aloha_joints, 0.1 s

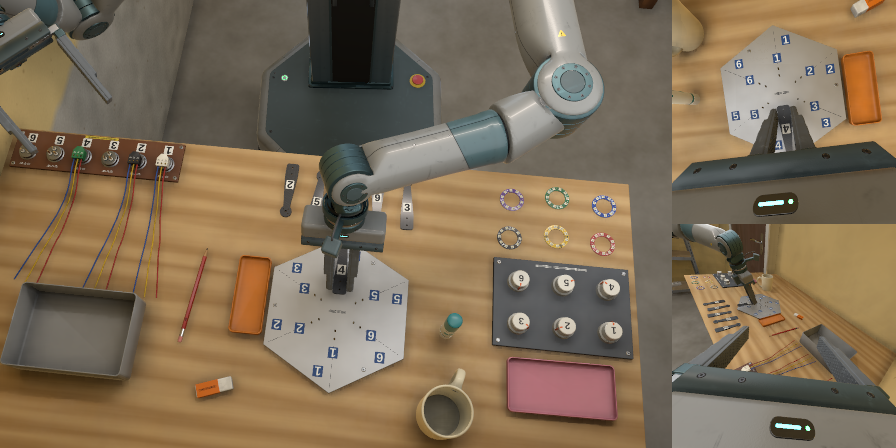R joints 13 43 39 117 95 -94 152, 521 -446 234, 66 63 -41, 71 -71 5, 128. L joints 83 14 -89 86 -116 82 70, 715 -12 41, 34 -3 -94, -7 -100 0, 23. Torso joints 632. Camera 1017 -7 1108, -36 -1 -93, -3 100 0
[1.445, 0.236, -1.545, 1.503, -2.023, 1.427, 1.219, 0.18, 0.234, 0.758, 0.686, 2.048, 1.652, -1.648, 2.659, 1.00, 0.632]

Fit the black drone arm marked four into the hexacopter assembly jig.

[1.444, 0.236, -1.546, 1.503, -2.025, 1.426, 1.219, 0.00, 0.234, 0.758, 0.686, 2.048, 1.652, -1.648, 2.659, 1.00, 0.632]
